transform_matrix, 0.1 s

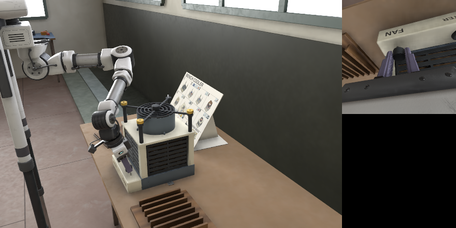R 473 -423 89, 31 -1 -95, 2 100 0, 26. Base. Camera 214 -1379 725, 39 83 -40, 90 -43 -2
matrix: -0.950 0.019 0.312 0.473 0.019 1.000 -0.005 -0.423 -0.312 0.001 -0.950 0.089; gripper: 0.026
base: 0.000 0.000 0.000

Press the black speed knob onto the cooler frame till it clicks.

matrix: -0.950 0.019 0.312 0.478 0.018 1.000 -0.005 -0.426 -0.312 0.001 -0.950 0.085; gripper: 0.015
